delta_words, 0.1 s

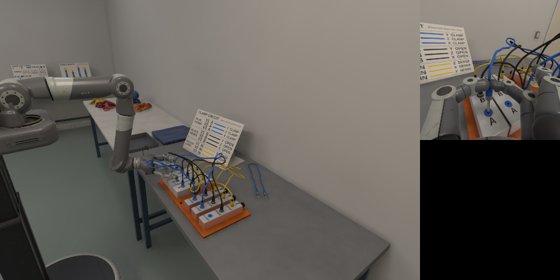R -174 630 1101, 99 3 13, 13 0 -99, 0, tips 0 -13 158, 30 95 176, 0 9 160, -30 95 176. Base. Camera 1619, 1 41 91, 100 -3 0

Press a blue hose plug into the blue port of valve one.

R right 0t500515490i500500500m500475482r500500500
